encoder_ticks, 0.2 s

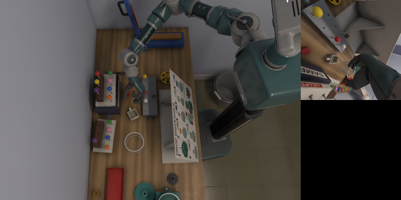R joints 65 54 -89 92 -65 52 22, 526 -127 175, 57 50 -65, -82 41 -40, 39, tips 15 20 125, 24 74 126, 7 74 126, -10 40 66, -22 39 60. Torso joints 873. Camera 514 282 1268, -7 -33 -94, -98 19 1
2789,2667,1032,3090,1314,2642,2304,39,15,20,125,24,74,126,7,74,126,-10,40,66,-22,39,60,873

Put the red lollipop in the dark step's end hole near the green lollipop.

2746,2726,1044,3097,1352,2703,2160,39,16,20,125,24,74,126,7,74,126,-10,40,66,-21,39,60,873
